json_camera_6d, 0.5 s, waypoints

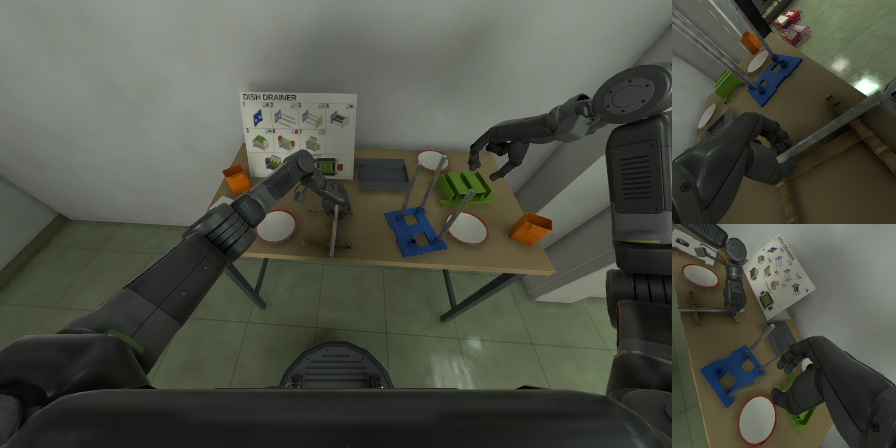R 337 -123 506, 0 59 81, -57 -66 49, 30, tips 15 24 124, 23 69 125, 7 69 125, -10 40 66, -21 39 60. L -1 -33 774, 1 59 81, -100 -7 6, 17, tips 15 -31 125, 24 -64 125, 6 -62 126, -10 -40 66, -22 -39 60. Base. Head 0 52. Camera 629, 0 -59 -81
{"right": {"position": [0.337, -0.123, 0.506], "rotation": [-0.818, 0.465, -0.338, -0.575, -0.659, 0.485], "gripper": 0.030, "thumb": [0.015, 0.024, 0.124], "index": [0.023, 0.069, 0.125], "middle": [0.007, 0.069, 0.125], "ring": [-0.010, 0.040, 0.066], "little": [-0.021, 0.039, 0.060]}, "left": {"position": [-0.001, -0.033, 0.774], "rotation": [-0.088, 0.806, -0.585, -0.996, -0.068, 0.057], "gripper": 0.017, "thumb": [0.015, -0.031, 0.125], "index": [0.024, -0.064, 0.125], "middle": [0.006, -0.062, 0.126], "ring": [-0.010, -0.040, 0.066], "little": [-0.022, -0.039, 0.060]}, "base": [0.000, 0.000, 0.000], "head": [0.001, 0.906]}

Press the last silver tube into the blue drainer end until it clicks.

{"right": {"position": [0.337, -0.123, 0.506], "rotation": [-0.818, 0.465, -0.338, -0.575, -0.659, 0.485], "gripper": 0.031, "thumb": [0.015, 0.024, 0.124], "index": [0.023, 0.069, 0.125], "middle": [0.007, 0.070, 0.125], "ring": [-0.010, 0.040, 0.065], "little": [-0.021, 0.039, 0.060]}, "left": {"position": [-0.001, -0.033, 0.774], "rotation": [-0.088, 0.806, -0.585, -0.996, -0.068, 0.057], "gripper": 0.010, "thumb": [0.015, -0.033, 0.124], "index": [0.024, -0.057, 0.125], "middle": [0.006, -0.059, 0.125], "ring": [-0.010, -0.040, 0.067], "little": [-0.021, -0.039, 0.060]}, "base": [0.000, 0.000, 0.000], "head": [-0.001, 0.904]}
